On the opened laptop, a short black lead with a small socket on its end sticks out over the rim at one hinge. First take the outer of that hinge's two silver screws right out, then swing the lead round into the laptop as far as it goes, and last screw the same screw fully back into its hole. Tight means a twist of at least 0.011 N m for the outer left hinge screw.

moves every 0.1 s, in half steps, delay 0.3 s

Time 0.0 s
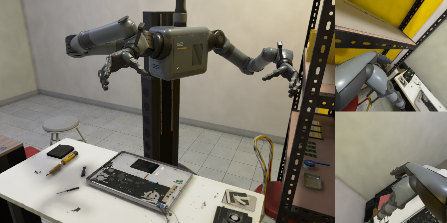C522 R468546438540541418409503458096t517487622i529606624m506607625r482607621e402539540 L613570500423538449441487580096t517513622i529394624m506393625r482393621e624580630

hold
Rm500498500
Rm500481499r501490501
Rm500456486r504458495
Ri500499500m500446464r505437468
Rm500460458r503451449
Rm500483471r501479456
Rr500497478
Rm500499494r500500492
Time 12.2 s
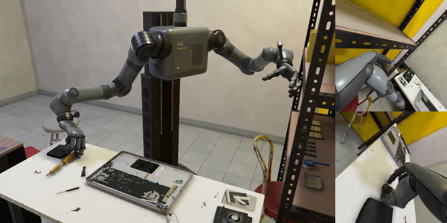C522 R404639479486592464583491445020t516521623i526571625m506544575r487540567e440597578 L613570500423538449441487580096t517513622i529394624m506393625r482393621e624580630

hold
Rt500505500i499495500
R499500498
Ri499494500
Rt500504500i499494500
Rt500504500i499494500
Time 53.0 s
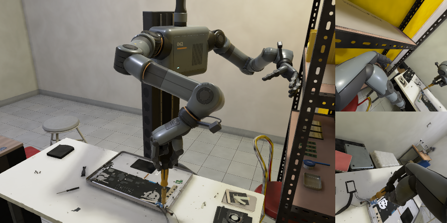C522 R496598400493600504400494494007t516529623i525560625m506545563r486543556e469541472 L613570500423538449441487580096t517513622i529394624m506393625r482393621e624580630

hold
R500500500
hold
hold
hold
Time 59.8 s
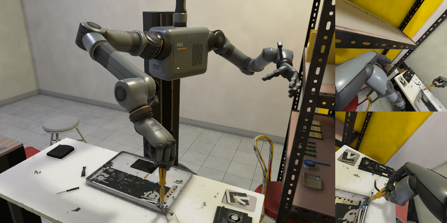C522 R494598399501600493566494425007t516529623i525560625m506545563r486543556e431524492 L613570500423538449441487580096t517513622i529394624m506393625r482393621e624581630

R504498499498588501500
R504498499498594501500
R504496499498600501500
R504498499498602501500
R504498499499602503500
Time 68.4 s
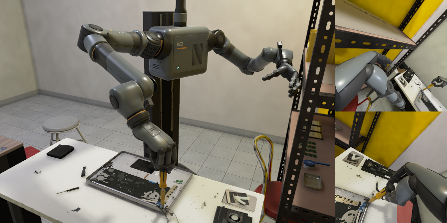C522 R495600398505600495578493437007t516529623i525560625m506545563r486543556e434526488 L613570500423538449441487580096t517513622i529394624m506393625r482393621e624580630

R500500500500480500500
R502502499499478498500t505518494
R502500499499478498500
R502500499500478500500
R500500500500476500500
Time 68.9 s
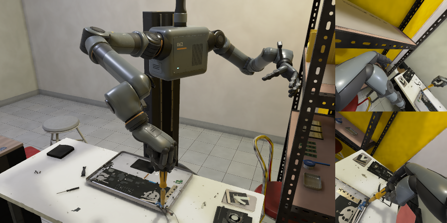C522 R495600398506600496588493453007t516529623i525560625m506545563r486543556e436528486 L613570500423538449441487580096t517513622i529394624m506393625r482393621e624581630

R501500502500476500500
R501500502500480500500
R503500501500486500500
R500500500500492500500
hold
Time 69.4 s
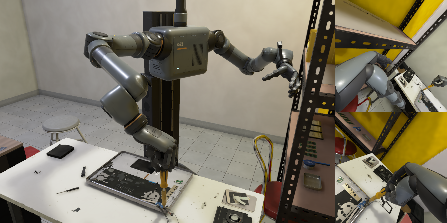C522 R496600398507600497596492474007t517529623i525560625m506545563r486543556e440532483 L613570500423538449441487580096t517513622i529394624m506393625r482393621e624581630

hold
R500494500
R500488500501504502500
R499488498500518500500
R497494499500534500500
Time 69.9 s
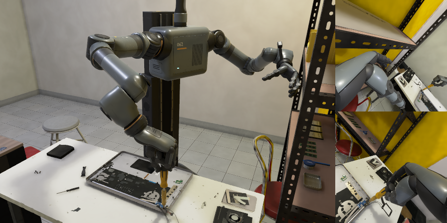C522 R496600399508600498598492481007t517529623i525560625m506545563r486543556e441533482 L613570500423538449441487580096t517513622i529394624m506393625r482393621e624581630

R493496498500550500500
R493496498498558501500
R496498499498558501500
R499500503500558500500
R501498502500556500500
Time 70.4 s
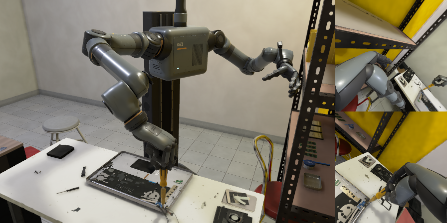C522 R495598398506600497591493458007t517529623i525560625m506545563r486543556e437529486 L613570500423538449441487580096t517513622i529394624m506393625r482393621e624581630

R501498504499552498500
R501500504499554498500
R501502502500560500500
R498498501498568501500
R500498500498576501500e512506487
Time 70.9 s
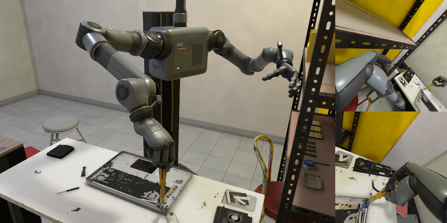C522 R494598398503600494557493418007t517529623i525560625m506545563r486543556e431524491 L613570500423538449441487580096t517513622i529394624m506393625r482393621e624581630

R501498502500588500500
R501496504498598501500
R502500506499604503500t504517495
R501500504499606503500e573534449
R501500504501606502500
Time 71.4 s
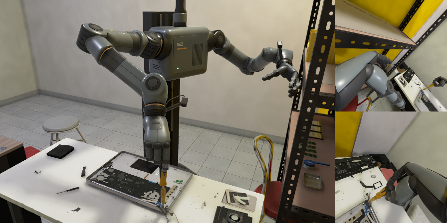C522 R493598399499600493493493401007t517529623i525560625m506545563r486543556e434526488 L613570500423538449441487580096t517513622i529394624m506393625r482393621e624580630

R504498505501606502500
R505498507501606502500
R504500505501600502500e600530471
R505500502501584502500
R505498502500560500500
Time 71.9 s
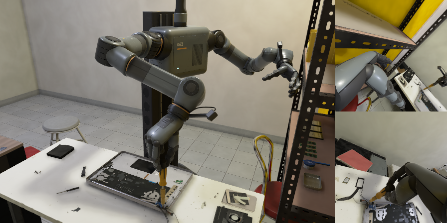C522 R494598400493600496413492451007t516529623i525560625m506545563r486543556e453536476 L613570500423538449441487580096t517513622i529394624m506393625r482393621e624581630

R501500504502530499500
hold
hold
R500498500500500500500
hold
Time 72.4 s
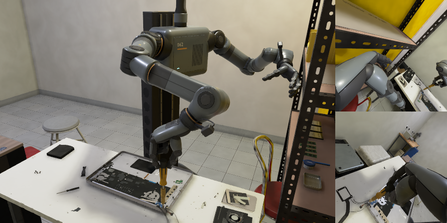C522 R495598402493600502401492515007t516529623i525560625m506545563r486543556e472542471 L613570500423538449441487580096t517513622i529394624m506393625r482393621e624581630

hold
R500500500
R500502500
R500504500
hold
R500504500
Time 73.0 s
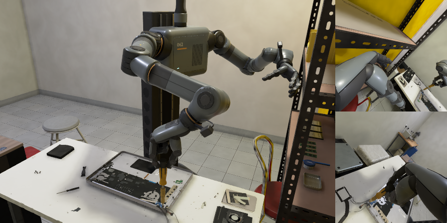C522 R495598402493600502401492515007t516529623i525560625m506545563r486543556e473542471 L613570500423538449441487580096t517513622i529394624m506393625r482393621e624581630

hold
hold
R501500502
hold
hold
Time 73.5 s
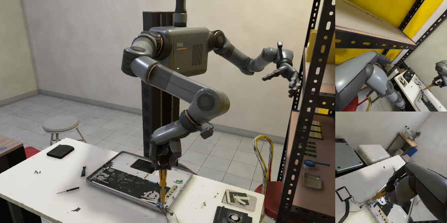C522 R495599402493600502401492515007t516529623i525560625m506545563r486543556e473542471 L613570500423538449441487580096t517513622i529394624m506393625r482393621e624581630

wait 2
R500500500
hold
R500502500
R500504500
R500506500
R500506500
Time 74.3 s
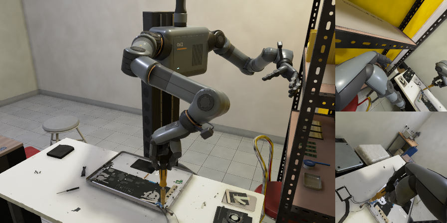C522 R495599402493600502401492515007t516529623i525560625m506545563r486543556e473542471 L613570500423538449441487580096t517513622i529394624m506393625r482393621e624581630

R500506500
hold
hold
hold
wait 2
R498508501500486500500
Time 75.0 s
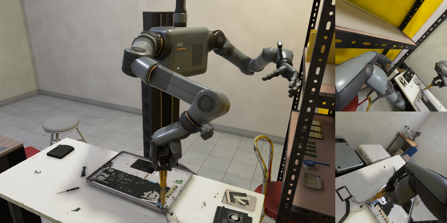C522 R495600402493600502401492515007t516529623i525560625m506545563r486543556e473543471 L613570500423538449441487580096t517513622i529394624m506393625r482393621e624581630

R498508501500470500500
R496510501502458499500
R494510502502448499500e444480509
R496510501502442499500
R496510499502442499500
R496510499502450499500
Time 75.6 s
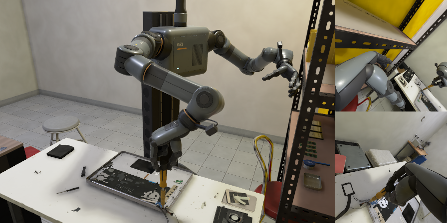C522 R494600402492600500401492491007t516529623i525560625m506545563r486543556e467541472 L613570501423538449441487580096t517513622i529394624m506393625r482393621e624581630

R498510501502462499500
R500510500502478499500
hold
hold
hold
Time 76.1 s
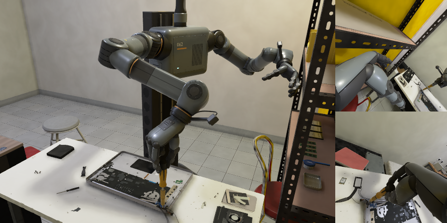C522 R494600401493600497414492450007t516529623i525560625m506545563r486543556e453536476 L613570501423538449441487580096t517513622i529394624m506393625r482393621e624581630

hold
hold
R498510501500496500500
R497510499500480500500
R495510498503462501500
R495510498503446501500
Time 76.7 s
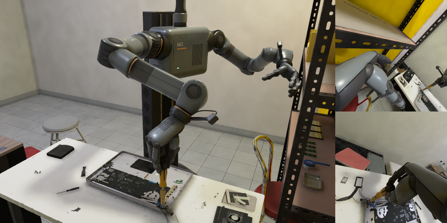C522 R494600401493600496415492448007t516529623i525560625m506545563r486543556e453536476 L613570501423538449441487580096t517513622i529394624m506393625r482393621e624581630

R495510498502432499500
R495510498502426499500
R497510497502426499500
R497510497502438499500
R497510497502452499500
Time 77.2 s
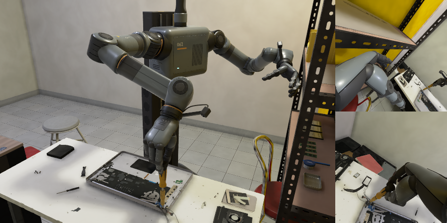C522 R493600400495600494447492416007t516529623i525560625m506545563r486543556e443533481 L613570501423538449441487580096t517513622i529394624m506393625r482393621e624581630

R499510498499472498500
hold
hold
hold
R497508499503482501500
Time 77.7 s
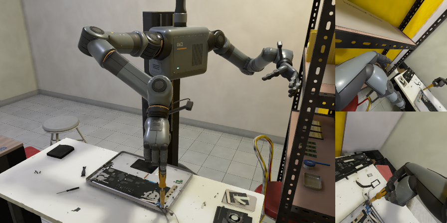C522 R493600399498600492487492401007t516529623i525560625m506545563r486543556e434528488 L613570501423538449441487580096t517513622i529394624m506393625r482393621e624581630

R497508499503462501500
R497508499502446499500
R497506497502440499500
R499506496500442500500
R501502496499448498500
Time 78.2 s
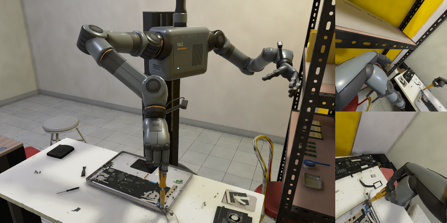C522 R493600399499600492506492400007t516529623i525560625m506545563r486543556e433527489 L613570501423538449441487580096t517513622i529394624m506393625r482393621e624581630

R501502497499460498500
R499502498499472498500
R501502497500484500500e506490498
hold
hold
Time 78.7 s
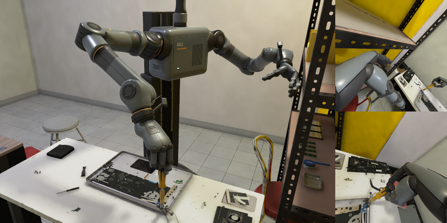C522 R493600398503600493550492414007t516529623i525560625m506545563r486543556e431525492 L613570500423538449441487580096t517513622i529394624m506393625r482393621e624581630

hold
R498494501
R498488501500504500500
R500488500500520500500
R501492502500540500500
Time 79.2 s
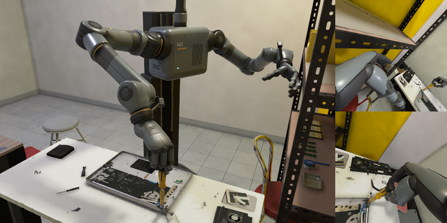C522 R493600398503600493554493416007t516529623i525560625m506545563r486543556e432523491 L613570500423538449441487580096t517513622i529394624m506393625r482393621e624581630

R501494504500562500500
R503494503498576501500
R501498504498586501500
R501498504498594501500
R502500506500598500500
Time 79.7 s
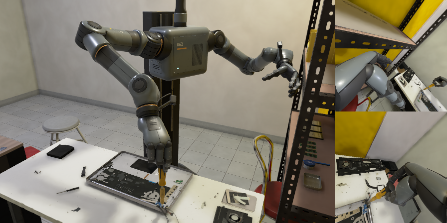C522 R493598398501600493521493402007t516529623i525560625m506545563r486543556e431523491 L613570500423538449441487580096t517513622i529394624m506393625r482393621e624581630

R505498507501600502500
R505500507501600502500e581534448
R505500507501600502500e586528455
R505500507501602502500
R506498504501600502500
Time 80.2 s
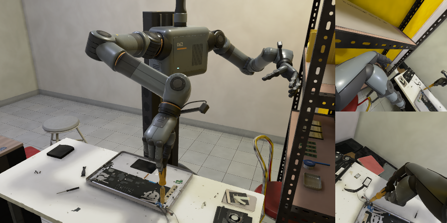C522 R493598400495600494437493423007t516529623i525560625m506545563r486543556e442531482 L613570500423538449441487580096t517513622i529394624m506393625r482393621e624581630

R508500504501590502500
R506502504503572501500
R503500503503546501500
R501498502500520500500
hold
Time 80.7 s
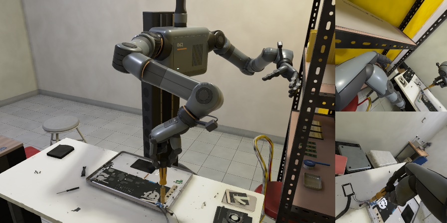C522 R494598402493600500400493495007t516529623i525560625m506545563r486543556e466539472 L613570500423538449441487580096t517513622i529394624m506393625r482393621e625581630

hold
hold
hold
hold
R500502500
R501504497
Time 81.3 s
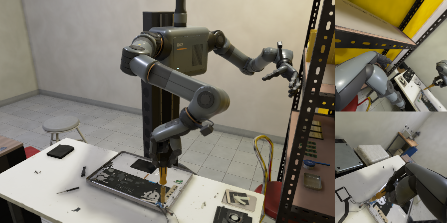C522 R495598402493600502402493516007t516529623i525560625m506545563r486543556e472541471 L613570500423538449441487580096t517513622i529394624m506393625r482393621e625581630

R501504497
R500504500
R501504502
R500502500
hold
hold
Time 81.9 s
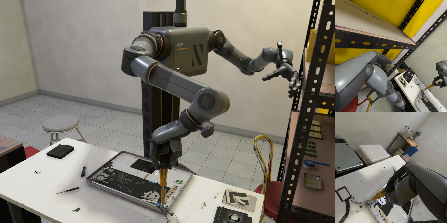C522 R495599402493600502402492516007t516529623i525560625m506545563r486543556e473542471 L613570500423538449441487580096t517513622i529394624m506393625r482393621e625581630

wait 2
R501500502
hold
R500502500
R500504500
R500506500
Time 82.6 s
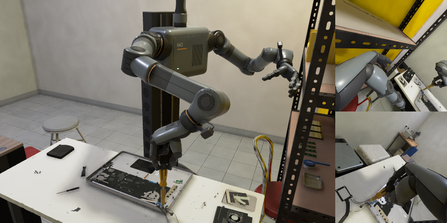C522 R495599402493600502401493515007t516529623i525560625m506545563r486543556e473542471 L613570500423538449441487580096t517513622i529394624m506393625r482393621e625581630

R500504500
R500506500
hold
hold
hold
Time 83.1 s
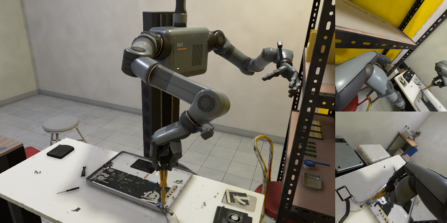C522 R495600402493600502402492516007t516529623i525560625m506545563r486543556e473543471 L613570500423538449441487580096t517513622i529394624m506393625r482393621e625581630

R498506501500474500500
R496504501502446499500e441480506
R492504503502424499500
R492504501502408499500
R491504499502400499500e402460535
R493506498502398499500
R495504498501398497500
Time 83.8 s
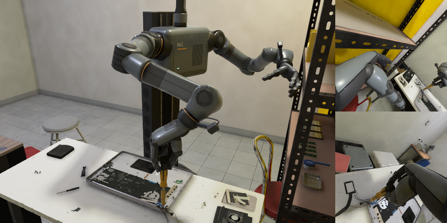C522 R495600402492600499402492481007t516529623i525560625m506545563r486543556e462539473 L613570500423538449441487580096t517513622i529394624m506393625r482393621e624581630

R496506495501398497500
R496506495501398497500
R498506494501400497500
R498506494499406498500
R499506496499412498500
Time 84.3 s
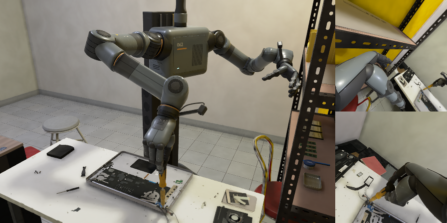C522 R493600400496600494459492409007t516529623i525560625m506545563r486543556e439530484 L613570500423538449441487580096t517513622i529394624m506393625r482393621e624581630

R499506496502426499500
R498506494500440500500
R498506494500446500500
R499504496500448500500
R501506496500450500500
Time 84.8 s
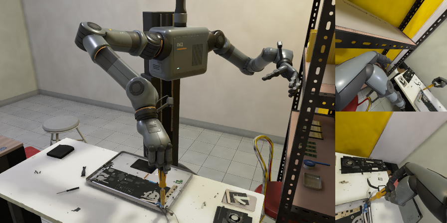C522 R493600398502600493540493409007t516529623i525560625m506545563r486543556e431524492 L613570501423538449441487580096t517513622i529394624m506393625r482393621e624581630

R501506497502450499500e519508483
R502504499502450499500
R506504500502448499500
R504504501502448499500
R504504501502452499500
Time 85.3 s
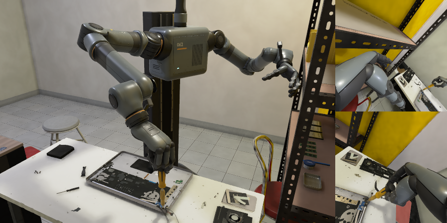C522 R493600398505600494578493438007t516529623i525560625m506545563r486543556e434525489 L613570500423538449441487580096t517513622i529394624m506393625r482393621e624581630

R503504501500462500500
R501504502500478500500
hold
R500504500
hold
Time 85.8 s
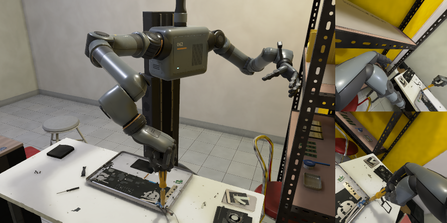C522 R495599398508600497597492478007t516529623i525560625m506545563r486543556e441532482 L613570500423538449441487580096t517513622i529394624m506393625r482393621e624580630

hold
hold
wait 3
R500496500
R497490499501504502500
R497490499500518500500
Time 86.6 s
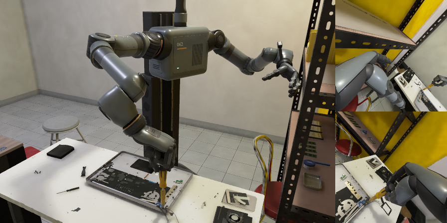C522 R495599398508600497598492481007t516529623i525560625m506545563r486543556e442532482 L613570500423538449441487580096t517513622i529394624m506393625r482393621e624580630

R498492501500536500500
R496494501500550500500
R496496501500558500500
R499498503500558500500
R501498502498556501500
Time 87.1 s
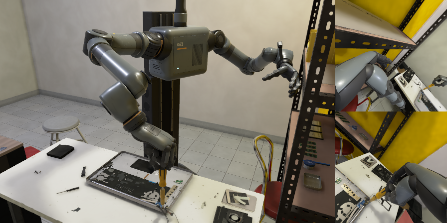C522 R495598398507600497594493468007t516529623i525560625m506545563r486543556e439530484 L613570500423538449441487580096t517513622i529394624m506393625r482393621e624580630

R501500502500556500500
R501498504499554498500
R499500504500554500500
R499502504500560500500
R501498502498568501500
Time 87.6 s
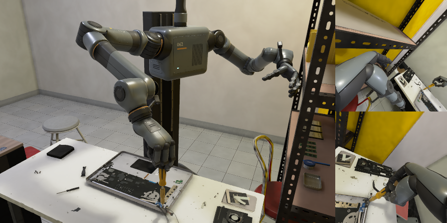C522 R494598398503600494560493421007t516529623i525560625m506545563r486543556e432523491 L613570500423538449441487580096t517513622i529394624m506393625r482393621e624580630

R501498502498576501500e512506487
R501498502498588501500
R503498503498598501500
R503498503498604501500e561528451
R505498502499606503500
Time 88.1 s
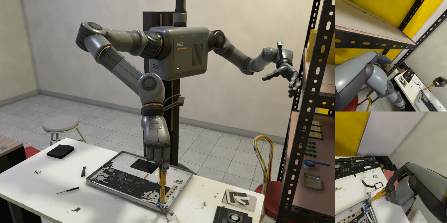C522 R493598399499600493501493400007t516529623i525560625m506545563r486543556e432524490 L613570500423538449441487580096t517513622i529394624m506393625r482393621e624580630

R505498502501606502500
R506500504501604502500
R506500504501604502500e601530462
R505500502501600502500
R505500502503584501500
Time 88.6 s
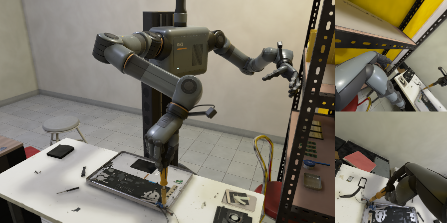C522 R494598400495600495424493435007t516529623i525560625m506545563r486543556e449532478 L613570500423538449441487580096t517513622i529394624m506393625r482393621e624581630

R505500502503562501500
R503498501500532500500
hold
R499500503500500500500
hold
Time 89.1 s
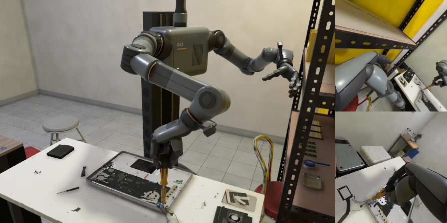C522 R496598401493600502401492515007t516529623i525560625m506545563r486543556e473540471 L613570500423538449441487580096t517513622i529394624m506393625r482393621e624581630

hold
hold
hold
R500500500
R501502502
